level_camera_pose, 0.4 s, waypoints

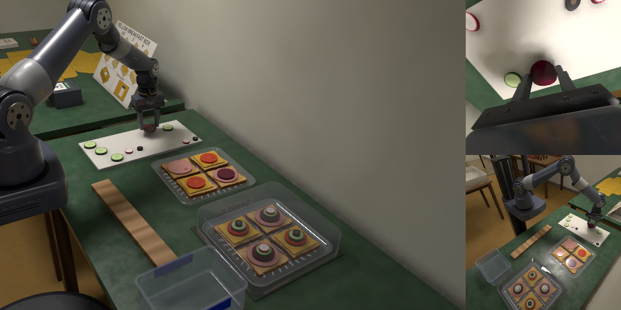R -267 747 1445, 0 100 0, -84 0 -54, 51. Base. Camera 1599, 3 51 86, 100 -6 0
R433687611500600500416500446051 B500500500

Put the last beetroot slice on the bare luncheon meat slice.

R433686611500600500416500446054
